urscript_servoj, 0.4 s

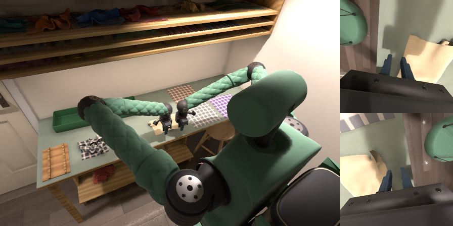R joints 91 43 -119 115 78 -64 -8, 654 -168 42, 0 0 -100, -99 13 0, 24. L joints 93 18 -120 103 86 -61 -12, 680 -49 41, 0 0 -100, 99 -13 0, 24. Torso joints 702. Base. Camera -77 426 1045, 61 -41 -68, -52 -85 4
servoj([1.5970, 0.7450, -2.0852, 2.0024, 1.3575, -1.1137, -0.1387]) # right
rq_move(199) # right
servoj([1.6264, 0.3194, -2.0974, 1.7967, 1.4952, -1.0645, -0.2126]) # left
rq_move(200) # left
set_torso([0.702])
set_base([0.000, 0.000, 0.0000])

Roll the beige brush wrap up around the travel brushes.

servoj([1.5971, 0.7452, -2.0856, 2.0034, 1.3563, -1.1143, -0.1374]) # right
servoj([1.6280, 0.3204, -2.0963, 1.7986, 1.4955, -1.0653, -0.2123]) # left
set_base([0.000, 0.000, 0.0001])
